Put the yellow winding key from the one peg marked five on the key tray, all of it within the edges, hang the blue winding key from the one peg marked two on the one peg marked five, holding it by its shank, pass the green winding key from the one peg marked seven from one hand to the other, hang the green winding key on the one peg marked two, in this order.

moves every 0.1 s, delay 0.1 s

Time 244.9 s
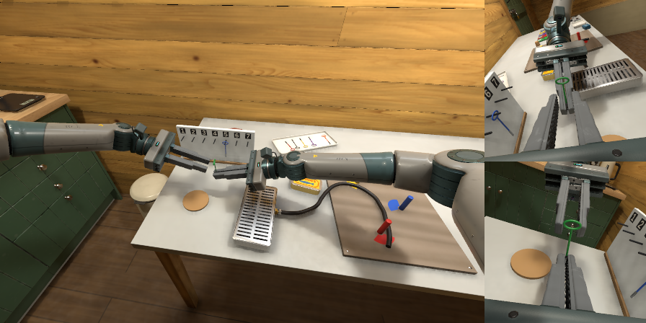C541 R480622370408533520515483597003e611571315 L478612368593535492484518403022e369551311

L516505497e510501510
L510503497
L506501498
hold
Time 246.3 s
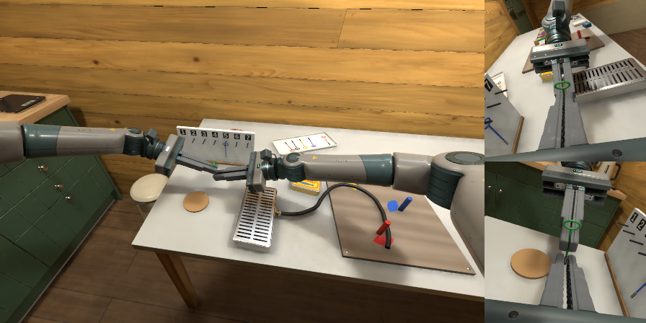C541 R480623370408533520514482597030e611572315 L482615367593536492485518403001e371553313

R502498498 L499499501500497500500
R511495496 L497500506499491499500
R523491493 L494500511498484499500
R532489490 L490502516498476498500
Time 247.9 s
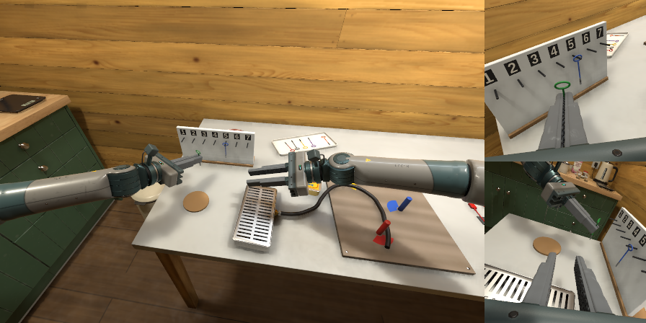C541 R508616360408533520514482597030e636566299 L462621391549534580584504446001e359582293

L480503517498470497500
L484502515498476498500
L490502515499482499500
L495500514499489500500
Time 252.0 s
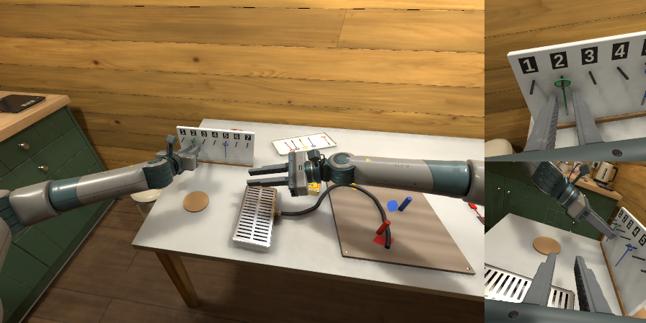C541 R508616360408533520514482597030e636566299 L456624409516536592599499483022e371591305

L498496479500500500540
L497493473500500500540
L496488470500499500539
L496481468
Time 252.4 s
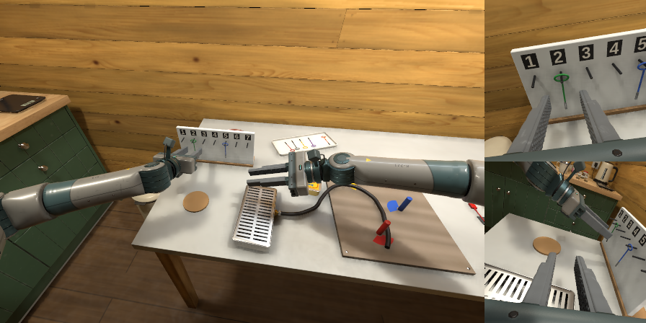C541 R508616360408533520514482597030e636566299 L455623402516536592599499483070e368590301

R500499499 L495476466500498501500
L494471465499498501500
L495471468
L496476475
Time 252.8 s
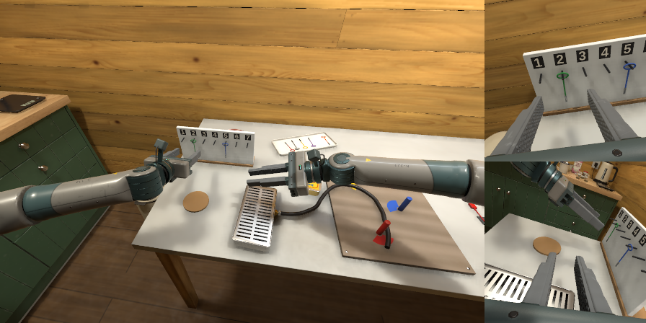C541 R508616360408533520514482597030e636566299 L453615391514537592599500485070e364586298

L498484483500499500500
L499491491
hold
hold
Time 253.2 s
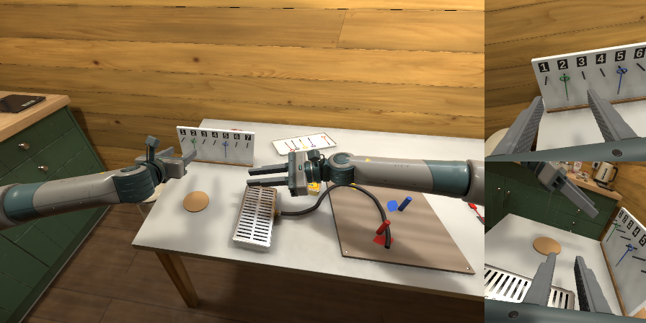C541 R508616360408533520514482597030e636566299 L452610385513537592599500486070e363585298

L501499499
hold
hold
hold
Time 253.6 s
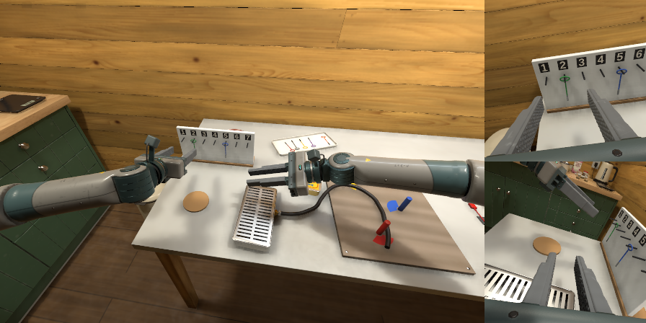C541 R508616360408533520514482597030e636566299 L452609385513537592599500486070e363585298

hold
hold
hold
hold
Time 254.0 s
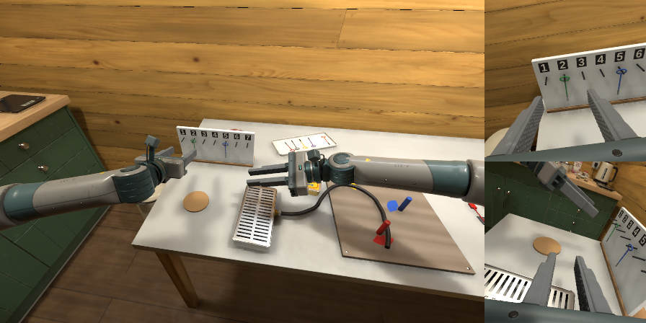C541 R508616360408533520514482597030e636566299 L452610385513537592599500486070e363585298

done
